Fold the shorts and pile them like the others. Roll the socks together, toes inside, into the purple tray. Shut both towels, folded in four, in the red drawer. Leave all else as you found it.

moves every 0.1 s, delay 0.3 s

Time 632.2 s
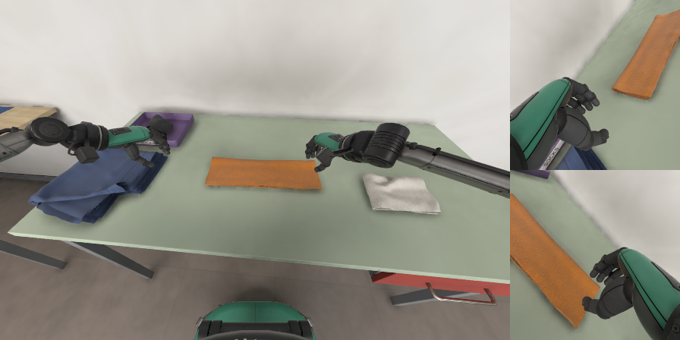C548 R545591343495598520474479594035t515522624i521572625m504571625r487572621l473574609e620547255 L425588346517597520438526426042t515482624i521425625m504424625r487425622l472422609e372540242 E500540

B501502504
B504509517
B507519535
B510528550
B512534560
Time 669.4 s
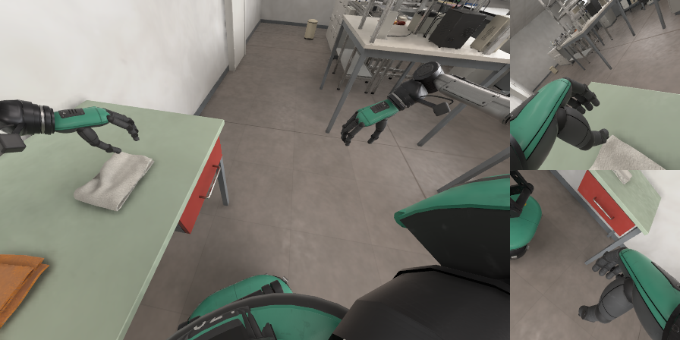C552 R594594361509600500400509498064t515507625i521586625m504586625r487587622l472589609e615535283 L411585340523595521431531435042t515482624i521425625m504424625r487425622l472422609e381551233 E479545

hold
hold
hold
hold
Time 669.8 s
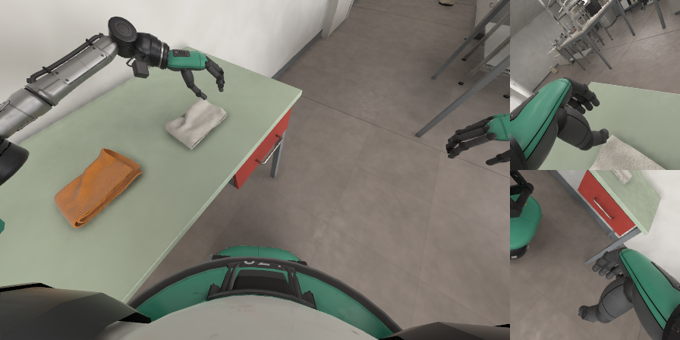C561 R642591307508600496410509542064t515507625i521586625m504586625r487587622l472589609e627532228 L469581369530595509409531472042t515482624i521425625m504424625r487425622l472422609e395548287 E506553

hold
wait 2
R492502502501500501500t500505500i500495501m500496501r500496500l500495500 L497500499500499500500t500504500i500495500m500496500r500495500l500496500
R482504504502501502500t500510500i500489501m500490501r500490500l500489500 L494501497500497501500t500507500i500492500m500493500r500492500l501493500
R471506507503502503500t500512500i500488500m500488500r500488500l500488500 L491501495499496501500
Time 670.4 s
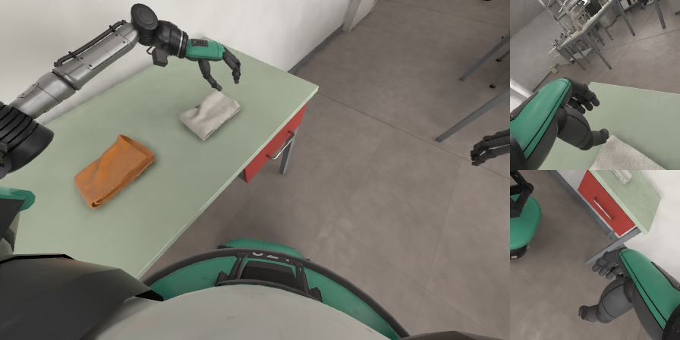C562 R646591301508600496412509547064t515507625i521586625m504586625r487587622l472589609e626532222 L476581371530595507408531477042t515482624i521425625m504424625r487425622l472422609e398548292 E509554

R464507509504502504500t500501500i500500499m500499500r500494500l500496500 L489501494499495501500t500504500l500497500
R460509511505502505500t501512498i500495499m500497499r500495500l500496500 L486502494499494501500
R458511512506502505500t500501500i500497500m500497500 L485503493499494502500m500499500
R458512513506502505500t500503500m500495500 L486502493499493502500
